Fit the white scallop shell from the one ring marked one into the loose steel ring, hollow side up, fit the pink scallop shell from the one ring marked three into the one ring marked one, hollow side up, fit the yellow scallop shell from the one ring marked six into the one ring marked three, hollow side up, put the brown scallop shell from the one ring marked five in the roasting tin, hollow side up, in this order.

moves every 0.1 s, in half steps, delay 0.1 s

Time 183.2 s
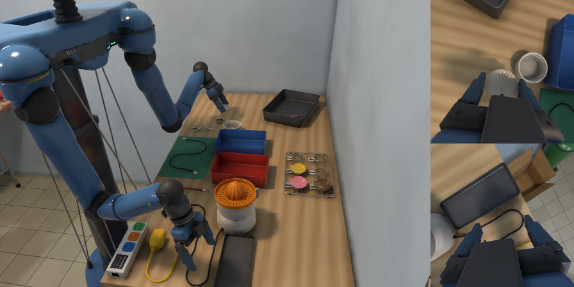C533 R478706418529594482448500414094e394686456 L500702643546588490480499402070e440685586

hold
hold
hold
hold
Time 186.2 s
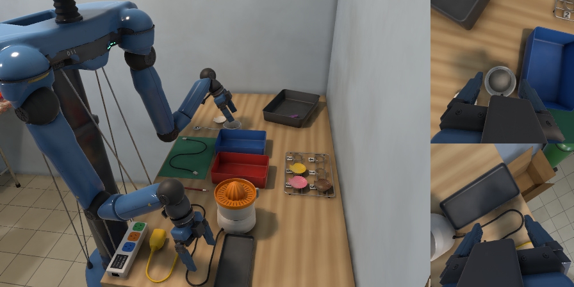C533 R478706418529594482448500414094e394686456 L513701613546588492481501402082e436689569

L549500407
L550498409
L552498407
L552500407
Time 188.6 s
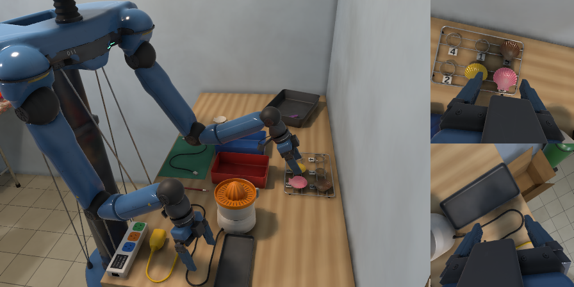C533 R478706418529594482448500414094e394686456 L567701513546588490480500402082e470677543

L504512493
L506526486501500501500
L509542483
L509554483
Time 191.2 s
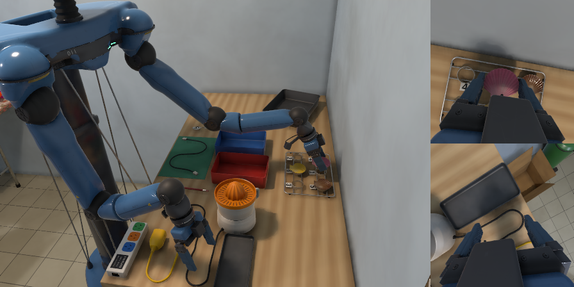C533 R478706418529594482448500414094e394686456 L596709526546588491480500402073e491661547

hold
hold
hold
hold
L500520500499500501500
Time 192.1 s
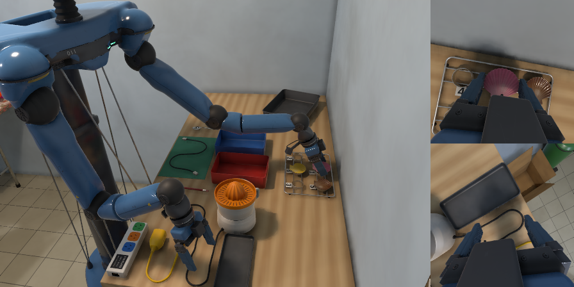C533 R478706418529594482448500414094e394686456 L597718526546588490480500402073e491661547

L499508501
L500502500
hold
hold
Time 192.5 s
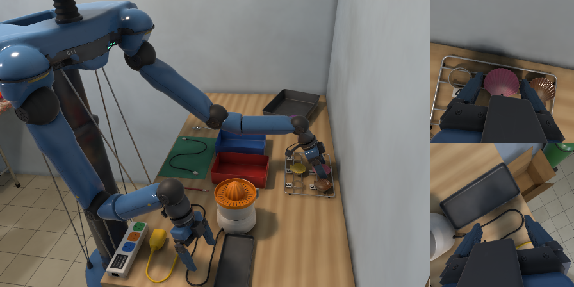C533 R478706418529594482448500414094e394686456 L597719526546588490480500402082e492661547

hold
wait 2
L499482501
L493464501
L467458507501500510500
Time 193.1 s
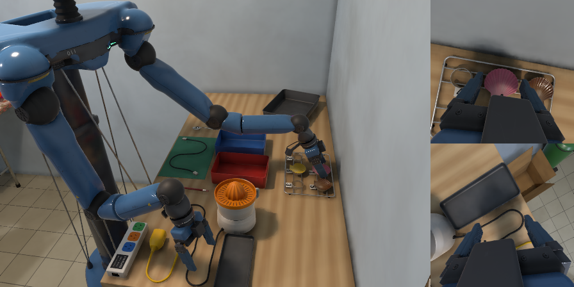C533 R478706418529594482448500414094e394686456 L596715526546588490480500402082e491662547

L436462512504500518500
L418478516505500523500
L414496518505500526500
L428506515505500526500
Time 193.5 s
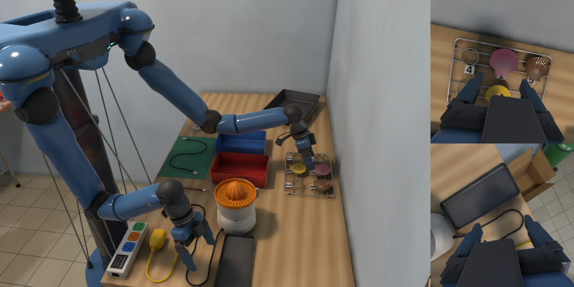C533 R478706418529594482448500414094e394686456 L580710529531595494480500402082e484668548

L449506511505500523500
L472504505503500514500
hold
L499500501500500503500
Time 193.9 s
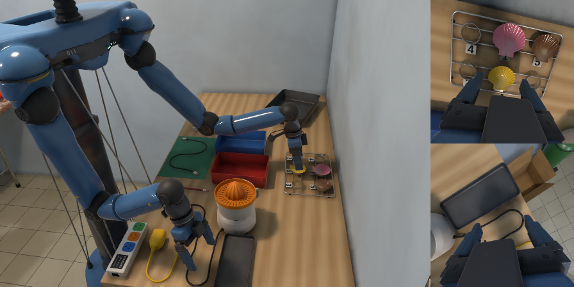C533 R478706418529594482448500414094e394686456 L573711531521598496480500402082e483669548

hold
L500500500
hold
hold
L501518499
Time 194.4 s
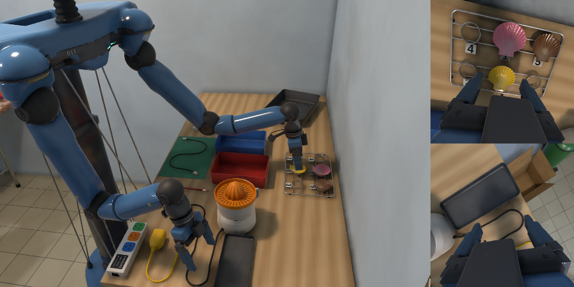C533 R478706418529594482448500414094e394686456 L573711531520598496480500402082e484668548

L501536499
L499538499
L500530500500500500482
L500520500
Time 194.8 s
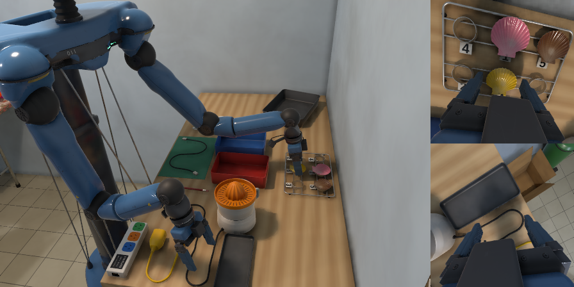C533 R478706418529594482448500414094e394686456 L573719531520598496480500402082e483669548

L500508500
hold
L500500500
hold
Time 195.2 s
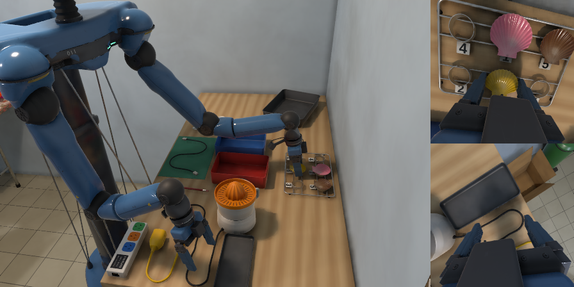C533 R478706418529594482448500414094e394686456 L573720531520598496480500402068e483669548

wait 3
L500482500
L497464494
L493454470
L488454445
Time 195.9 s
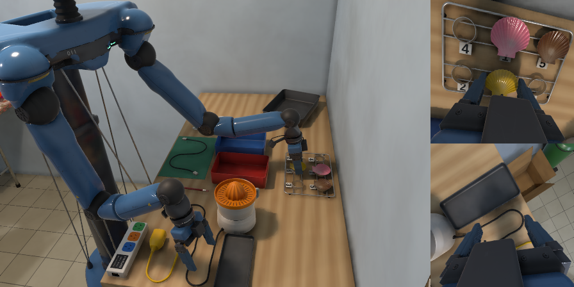C533 R478706418529594482448500414094e394686456 L573715529520598496481500402068e483669547

L485470425
L484490418
L486500432
L492502455
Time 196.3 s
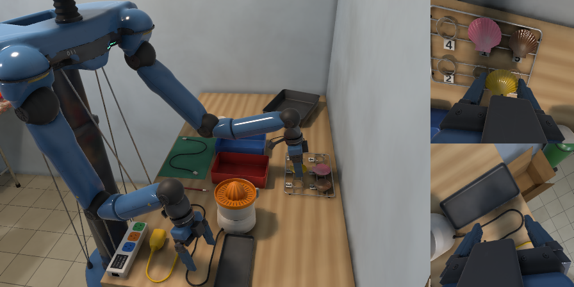C533 R478706418529594482448500414094e394686456 L569710513520598496480500402068e483667539

L495500477
hold
hold
hold
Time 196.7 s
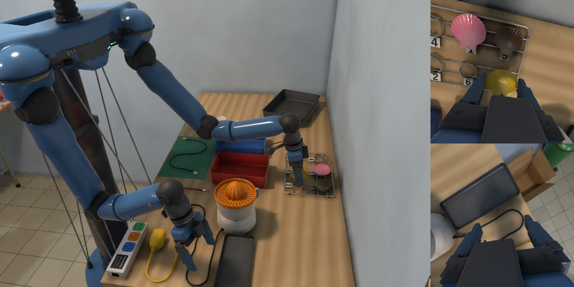C533 R478706418529594482448500414094e394686456 L568710509520598496480500402068e483667538

L501522501
L501542501
L501542501
L500534500500500500512
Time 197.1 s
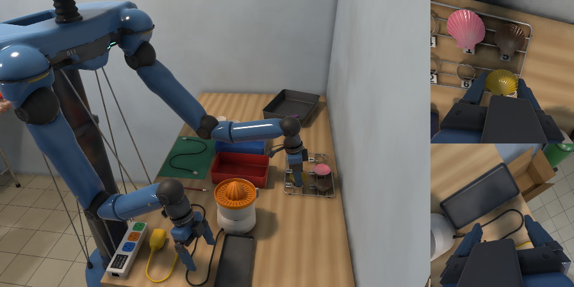C533 R478706418529594482448500414094e394686456 L569716509520598496480500402068e482667539

L499522501
L500508500
L500502500
hold
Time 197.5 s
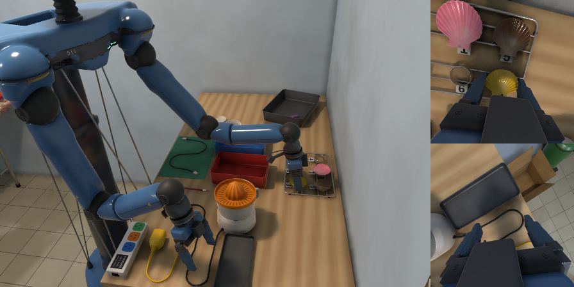C533 R478706418529594482448500414094e394686456 L569720509520598496480500402070e482668539

L500500500
hold
hold
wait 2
L500482500
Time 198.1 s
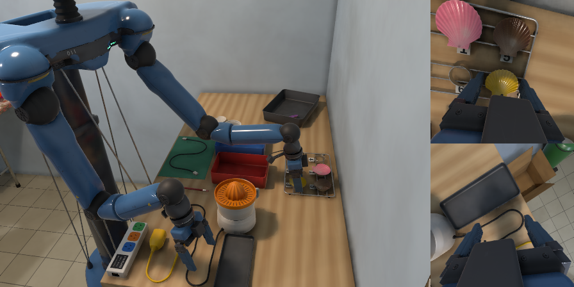C533 R478706418529594482448500414094e394686456 L569720509520598496480500402080e482668539

L504464499500500497495
L530456493497500489500
L558456488496500482500
L578470485496500476500
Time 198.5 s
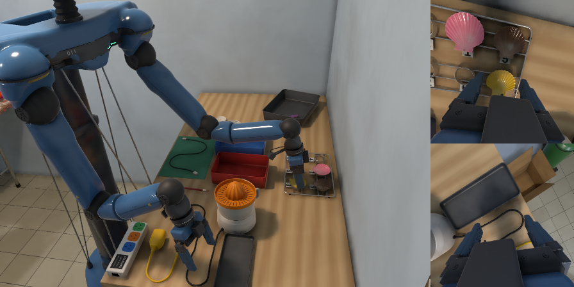C533 R478706418529594482448500414094e394686456 L573712508526596495480500402074e485665538

L584486482495500474500
L569496485496500476500
L550496491496500476500
L524498496
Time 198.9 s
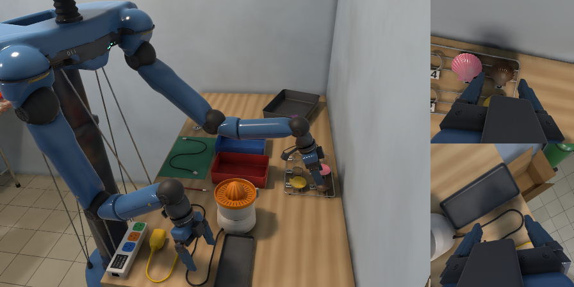C533 R478706418529594482448500414094e394686456 L590710504542590492480500402075e489660536

hold
hold
hold
L500520500499500499500
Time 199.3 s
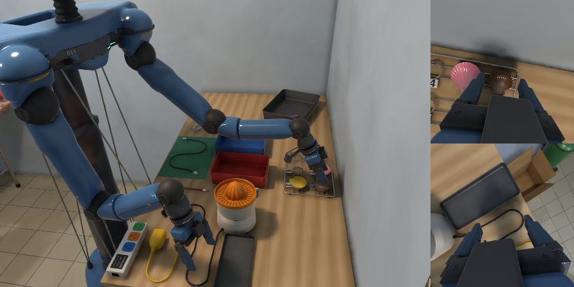C533 R478706418529594482448500414094e394686456 L591709504546588491480500402075e489660536

L500538500
L500540500
L500532500500500500487
L500520500
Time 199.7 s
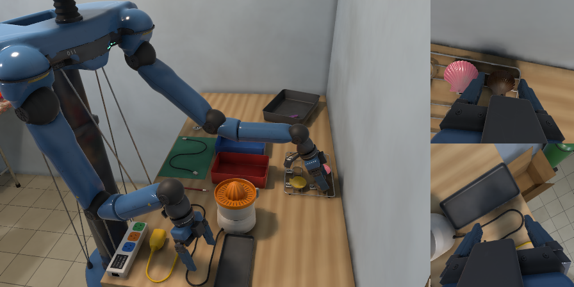C533 R478706418529594482448500414094e394686456 L592717504546588490480500402075e489660536

L500508500
L500502500
hold
hold
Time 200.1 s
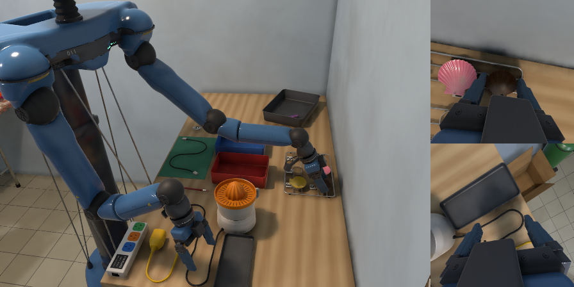C533 R478706418529594482448500414094e394686456 L592719504546588490480500402066e489660536

hold
hold
R486500497 L499478501
R466500494 L499456507
R446498491 L495446535
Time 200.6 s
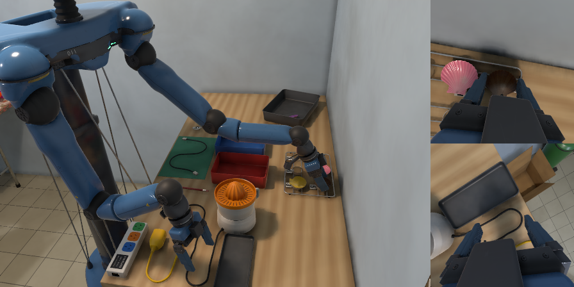C533 R474707417529594482448500414094e392687457 L592714505546588490480500402065e489661537

R438498488 L490448566
R446500491 L486464589
R462500495 L486484603
R480500497 L488496607
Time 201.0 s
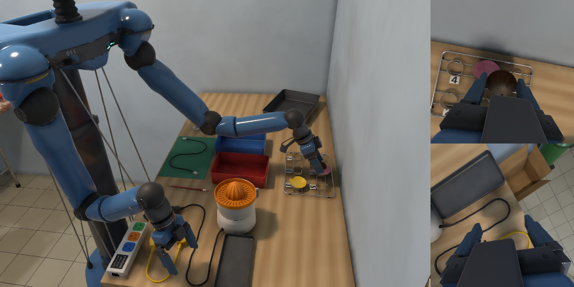C533 R463706415530594482448500414094e384689459 L589706523546588490480499402065e485667546

L486496606
L486496603
L488496605
L486494606
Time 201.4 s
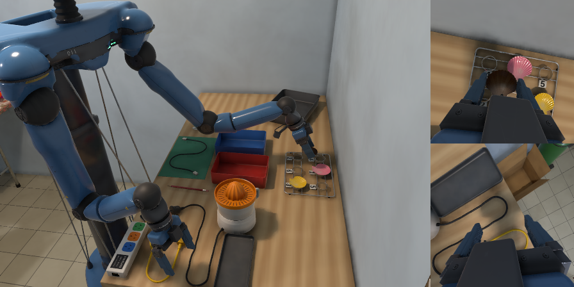C533 R462706415529594482448500414094e383689459 L586705547546588490480499402065e481671556

L485494605
L485496605
L486496606
L486494606503498500500
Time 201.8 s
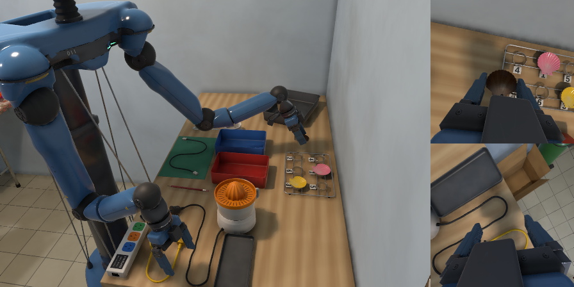C533 R462706415529594482448500414094e383689459 L583704570546588490480499402065e479672566

L486494606
L485494605
L485494605
L486494606
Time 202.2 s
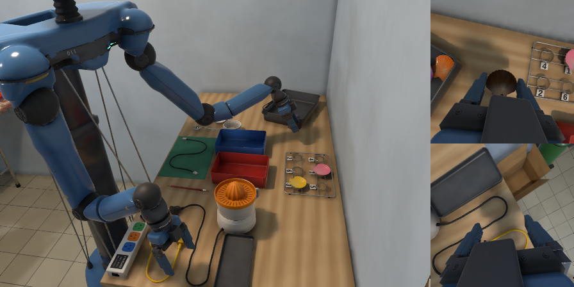C533 R462706415529594482448500414094e383689459 L580703594546588491481500402065e479671576

L488494605
L486496603
L486494597
L488496579
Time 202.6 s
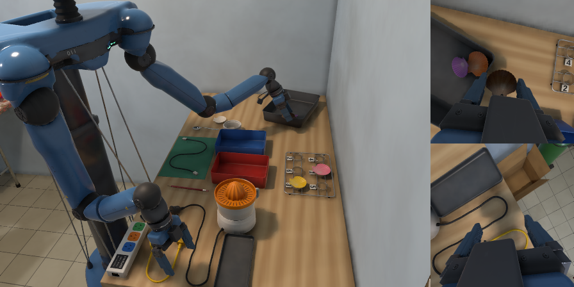C533 R462706415529594482448500414094e383689459 L577702617546588491481500402065e480666587

L491496554
L496498527
L499498507
hold
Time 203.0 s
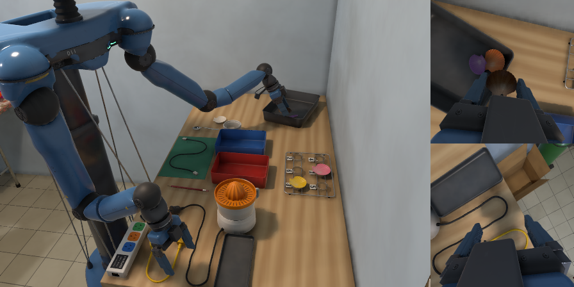C533 R462706415529594482448500414094e383689459 L576702624546588491481500402065e481664590

hold
L500500500
hold
B500502500
B497508500
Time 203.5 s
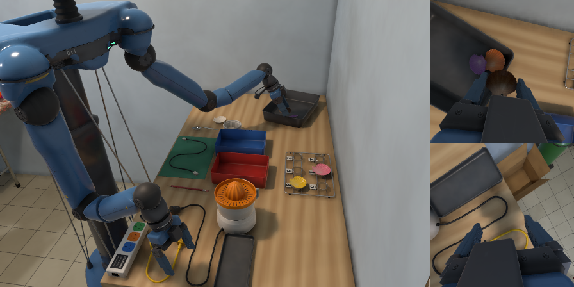C533 R462706415529594482448500414094e383689460 L576702625546588492481501402065e481664591

B494516499
B491523499
B489530499
B487535499
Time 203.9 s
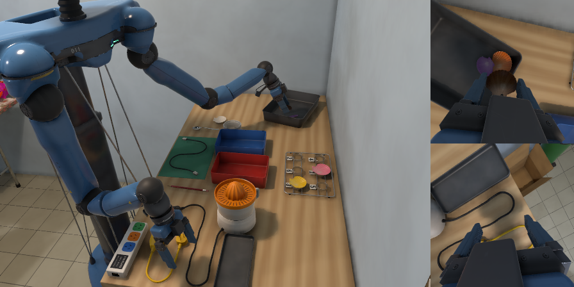C533 R464707425529594482448500414094e385689470 L578701634546588492481501402065e483664601

R500498503 B486539499
B485541499
B484541499
B485539499
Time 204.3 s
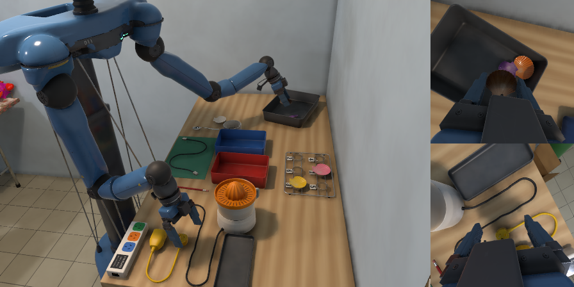C533 R467706444529594482448500415094e388689489 L583702653546588491480501402065e487664619

B486537499
B488532499
B490526500
B493519500
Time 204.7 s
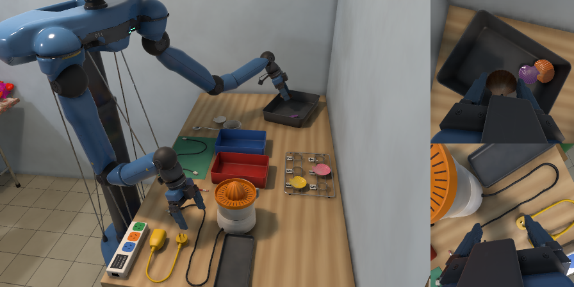C533 R470706459529594482448499415094e391689504 L586702668546588491480500402065e490664634

B496512500
hold
hold
L500518497 B500500500
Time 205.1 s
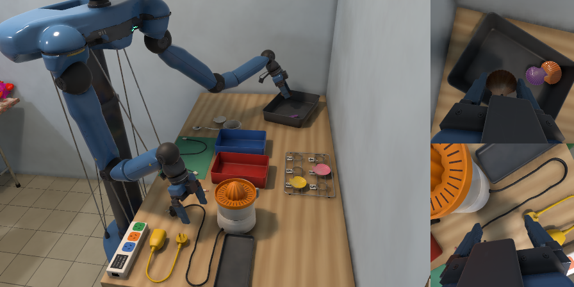C533 R471706462529594482448500415094e392689507 L586702671546588491480500402065e490664637

L501542501
L501566504
L501574504
L499560501
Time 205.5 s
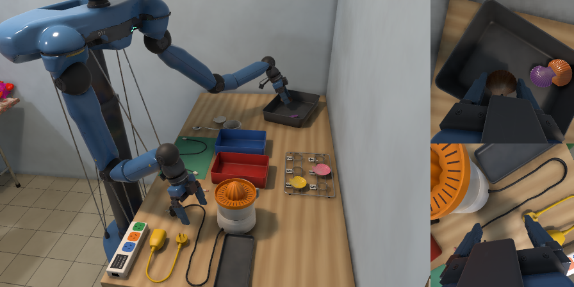C533 R471706462529594482448500415094e392689507 L587715671546588491480500402065e490665637

L499538499500498500512
L499520499
L500506500
hold
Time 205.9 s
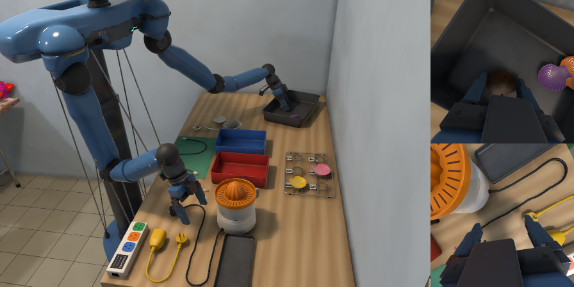C533 R471706462529594482448500415094e392689507 L587721671546588491481500402068e490665637

hold
L500500500
hold
hold
hold
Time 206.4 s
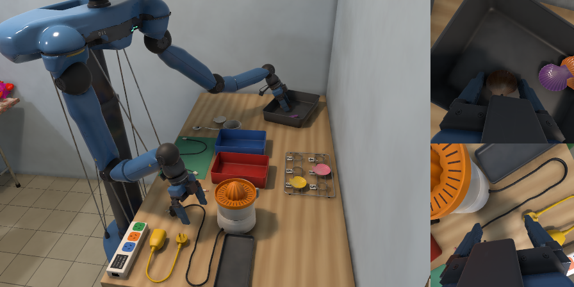C533 R471706462529594482448500415094e392689507 L587721671546588491481500402077e490665637

L500482500
L500462500
L497440500
L494422500500500500516
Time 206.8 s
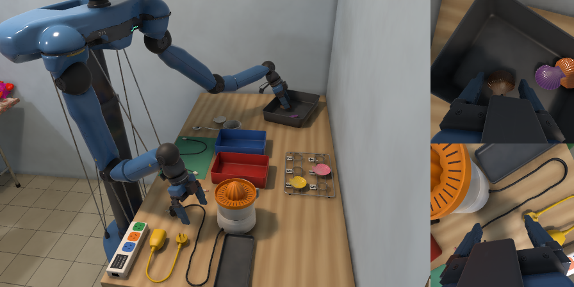C533 R471706462529594482448500415094e392689507 L586713671546588491481500402077e490665637

L489416503
L480420505
L474442505
L476466504
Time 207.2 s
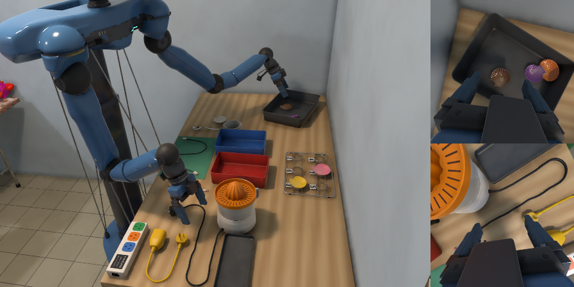C533 R471706462529594482448500415094e392689507 L582696672546588492481501402093e489666638

L484486501
hold
hold
hold
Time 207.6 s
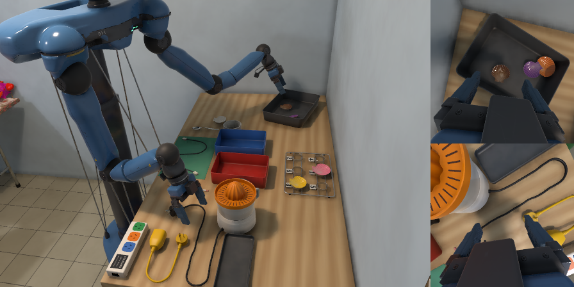C533 R471706462529594482448500415094e392689507 L581695672546588491481500402093e488666638

hold
hold
L499498501
hold
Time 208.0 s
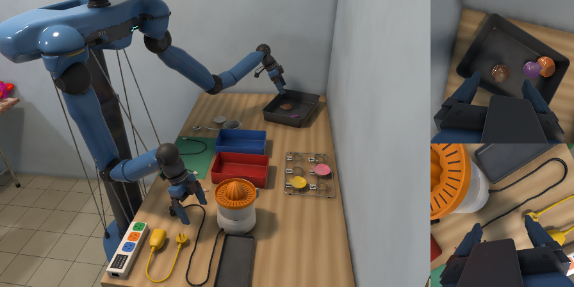C533 R471706462529594482448500415094e392689507 L580694672546588491481500402093e488666638

hold
L500500500
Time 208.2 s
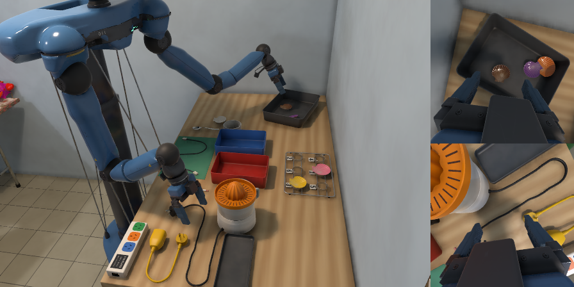C533 R471706462529594482448500415094e392689507 L580694672546588491481500402093e488666638

done
